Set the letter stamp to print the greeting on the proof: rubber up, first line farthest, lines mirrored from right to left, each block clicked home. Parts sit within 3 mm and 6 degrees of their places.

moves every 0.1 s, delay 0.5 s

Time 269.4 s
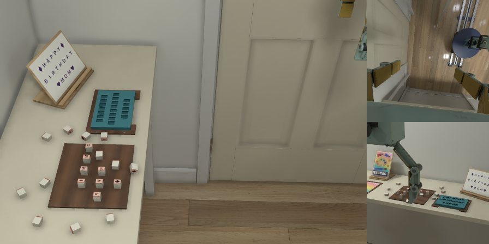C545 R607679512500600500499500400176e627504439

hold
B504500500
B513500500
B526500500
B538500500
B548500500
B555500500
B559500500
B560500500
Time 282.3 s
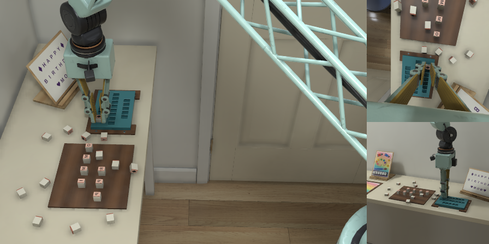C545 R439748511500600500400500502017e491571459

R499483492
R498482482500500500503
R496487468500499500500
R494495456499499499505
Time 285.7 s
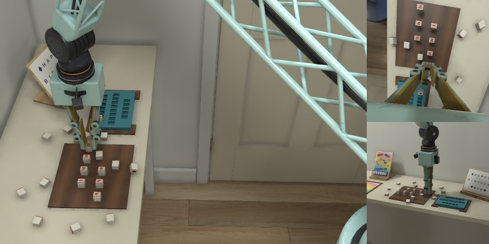C545 R436748485500600500400500501017e485563446

R522501543
R522500542
R522500542502500500500
R522501542
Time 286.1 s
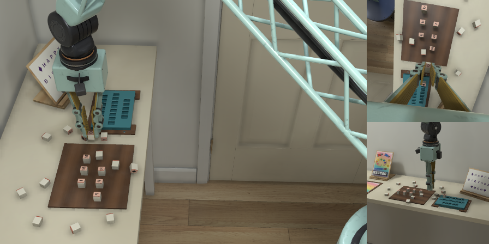C545 R439740491500600500400500501017e489558447

R521501540
R515502529
R508504515
R502508505
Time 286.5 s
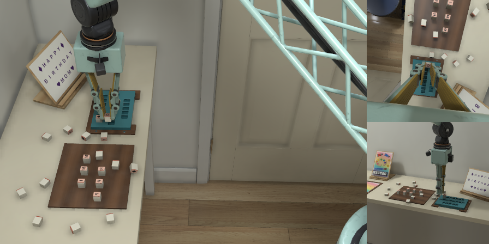C545 R450740511500600499400500501017e500562461

R500510500
R500509499
R500506500
R500504500
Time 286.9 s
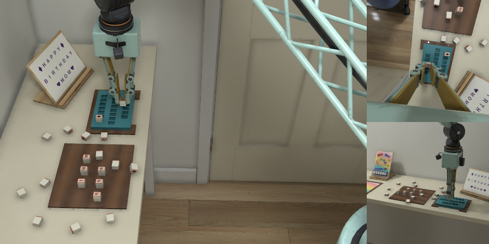C545 R457741525499600498400499501017e505565467

hold
hold
R499500500
hold
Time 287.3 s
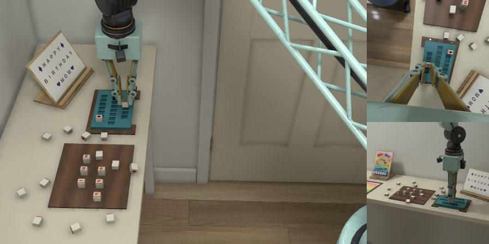C545 R458744526500600500400500501017e504568469

hold
R500502499
R500504499
R500504500
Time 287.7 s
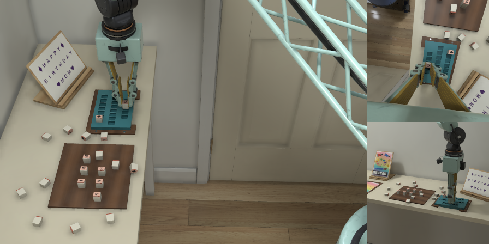C545 R458745526500600500400500501017e504568469

R500503500
hold
R500502498
R501502499
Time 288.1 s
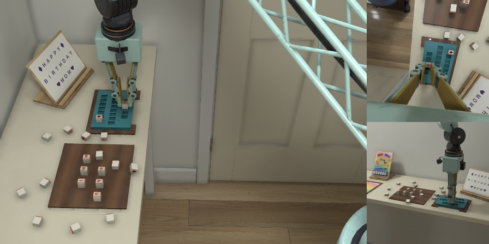C545 R457746526500600500400500501017e504569469

hold
R501501500
R500499500500500500510
R500499500500500500505
hold
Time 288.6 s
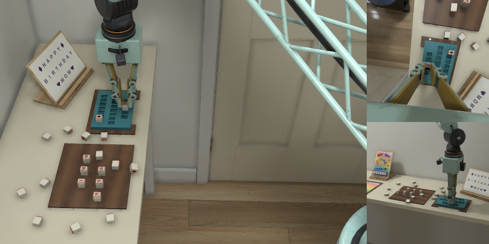C545 R457747526500600500400500501017e504569469

hold
hold
hold
R500499500
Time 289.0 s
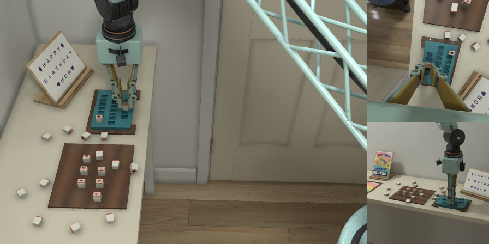C545 R458747526500600500400500501017e504569469

R500495500
R500491500500500500490
R499491497
R499493495
R500496496
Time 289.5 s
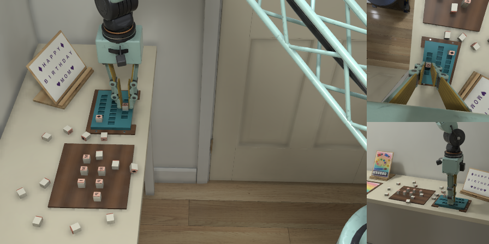C545 R458747526500600500400500501022e504569469

hold
hold
R500501500500500500488
hold
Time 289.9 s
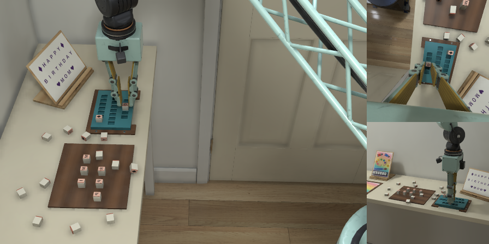C545 R458744526500600500400500501022e504567468

hold
hold
hold
R500504500
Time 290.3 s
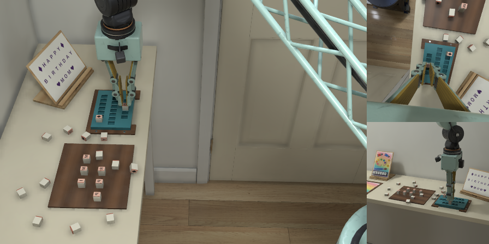C545 R458743525500600500400500501012e504566467

R500508500
R500512500
R500511500
R500513500
R500517500
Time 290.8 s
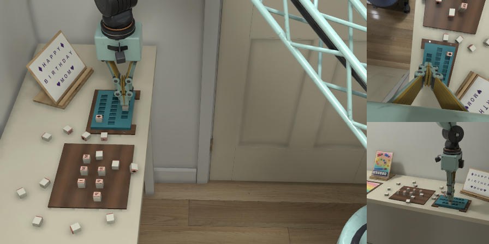C545 R457743525500600501400500501000e504566467

R500518500
hold
hold
R500507500
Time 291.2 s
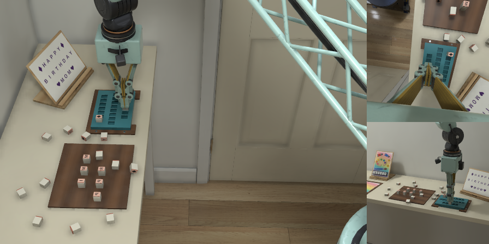C545 R458745525500600500400500501000e504568468

R500498500
R499491498
R497486494502500500509
R493490483507499500500
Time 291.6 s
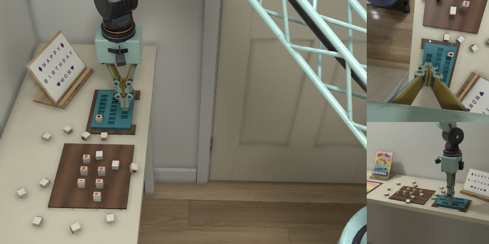C545 R458745525500600500400500501000e503568468

R489497471512498499514
R487500468513498499500
R488500473511498500500
R491500479509498500504
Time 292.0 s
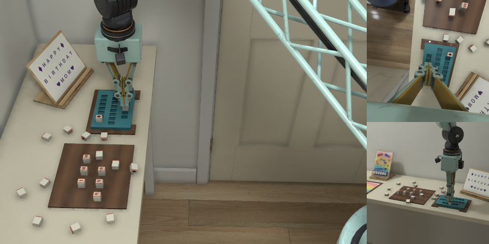C545 R457743524499600501400499501000e504567467

R492499481508499500500
R492500482507499499500
R494501484506499499503
R494501484506499500500
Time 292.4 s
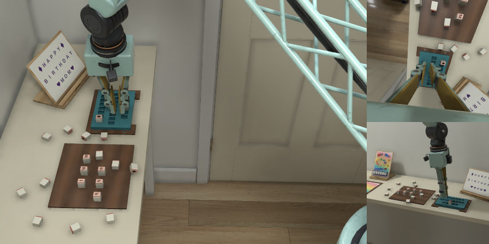C545 R453742513499599516400499499014e498559457

R494500484506499500505
R493500484507499500500
R493500483507499500500
R493501484506500500500
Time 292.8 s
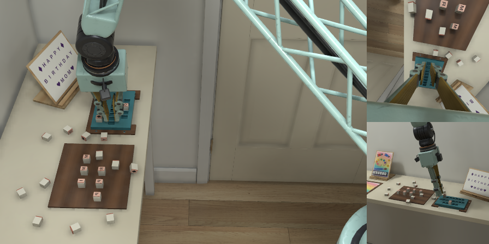C545 R449742504499596528400500496021e490555446

R495503487505500500500
R497504493
R499505497501499500500
hold
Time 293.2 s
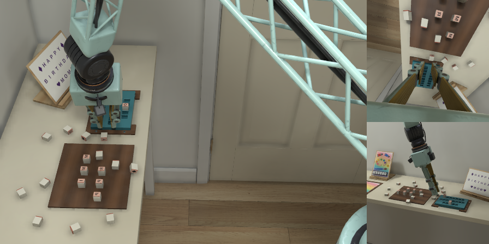C545 R446742497498593538400500494026e485555438

R500502500500500500500
hold
hold
hold
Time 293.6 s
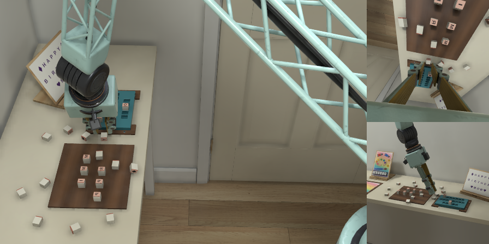C545 R445743494497591542400500494026e481556434

hold
R500511500500501500500
R500521501
R500521501
R500511501
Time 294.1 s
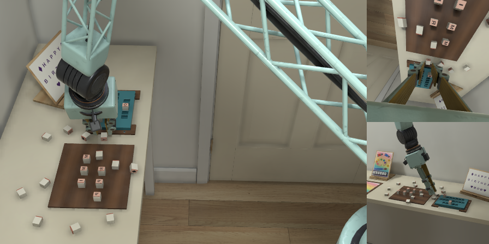C545 R444744494497591542400500494026e481556434

R500505500
hold
hold
hold
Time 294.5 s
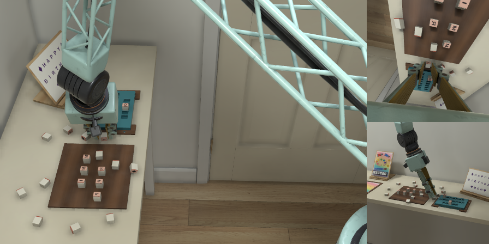C545 R445750494498591542400500495026e478562436

hold
R500500500500501500483
hold
R500500500500500500500
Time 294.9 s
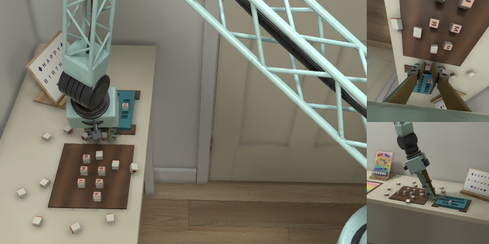C545 R445751494498591542400500495026e478563436

hold
R500500500
hold
R500499500
R500493500
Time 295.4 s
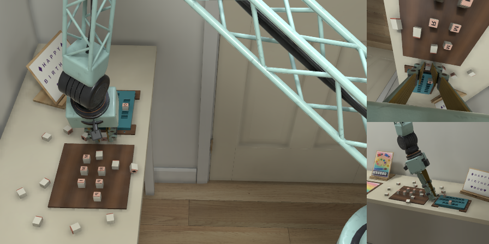C545 R445752494498591542400500496021e478563436

R500486500
R500478499498500500500
R501476499495500499500
R503484499493500499500
R503495499492500499500
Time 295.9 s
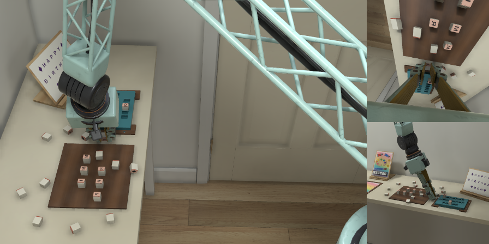C545 R445751494498591542400500495017e478562436

R502500500492500500500
R502500499492500500500
R502500499492500500500
R501501499492500500500
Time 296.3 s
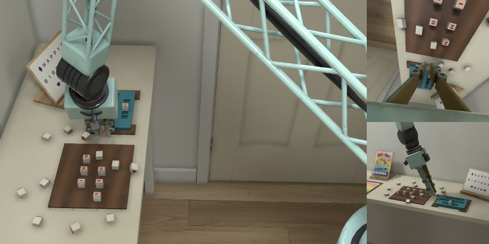C545 R445743494498592540400500495017e482556435

R502500499492500500500
R502500499491500500500
R503501499490500500500
R503501498489500500500
